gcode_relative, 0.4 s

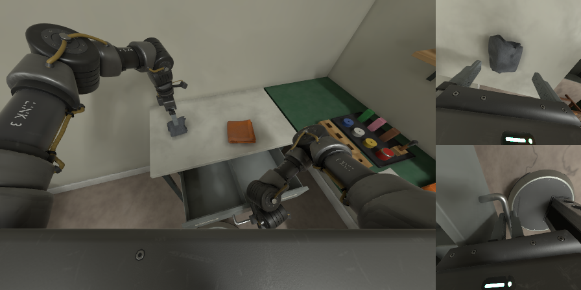R 229 -169 703, 10 2 -100, -96 -27 -10, 12. L 659 220 918, 0 0 -100, -94 -35 0, 110. Base. Head 0 55. Camera 125 1 1422, 57 0 -82, 0 -100 0

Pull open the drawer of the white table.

T1 G91 G1 X6.7 Y1.9 Z1.4 A-0.1 B-0.2 C0.0 S33.7
T2 G91 G1 X0.0 Y0.0 Z0.0 A0.0 B0.0 C0.0 S110.0
M100 (base) -0.3 0.0 0.0
